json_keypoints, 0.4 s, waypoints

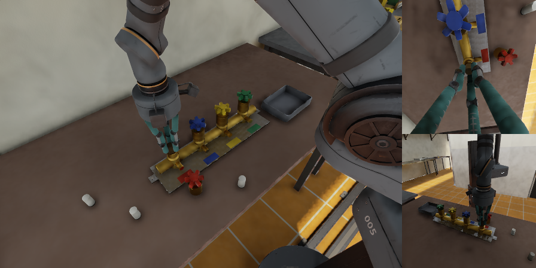R 512 -272 95, -1 1 -100, -96 28 1, 18. Base. Camera 364 92 552, 10 -67 -74, -99 -9 -6
{"arm": {"points": [513.0, -273.1, 214.9, 530.1, -277.8, 94.8, 493.6, -267.1, 95.2]}, "base": [0.0, 0.0, 0.000]}

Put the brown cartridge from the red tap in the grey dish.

{"arm": {"points": [496.6, -283.2, 292.9, 505.8, -286.9, 172.9, 486.7, -280.8, 173.0]}, "base": [-0.1, -0.1, 0.000]}
